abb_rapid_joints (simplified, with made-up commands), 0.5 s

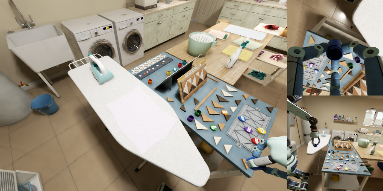R joints 0 -14 121 0 62 -75, 300 0 263, 0 0 -100, 26 96 0, 28, tips 0 -23 145, 19 11 145, -19 11 145. Torso joints 202. Base. Camera 37 256 665, 51 38 -77, 60 -80 0
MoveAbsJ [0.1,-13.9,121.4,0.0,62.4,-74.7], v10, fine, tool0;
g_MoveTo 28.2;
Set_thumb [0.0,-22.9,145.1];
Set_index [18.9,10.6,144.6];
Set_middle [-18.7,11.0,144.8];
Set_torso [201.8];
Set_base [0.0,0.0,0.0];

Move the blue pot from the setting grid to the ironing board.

MoveAbsJ [0.1,-14.0,121.4,0.0,62.4,-74.8], v300, fine, tool0;
g_MoveTo 13.3;
Set_thumb [0.0,3.6,130.4];
Set_index [-12.5,-6.9,122.6];
Set_middle [12.9,-7.5,121.8];
Set_base [28.7,80.7,4.5];
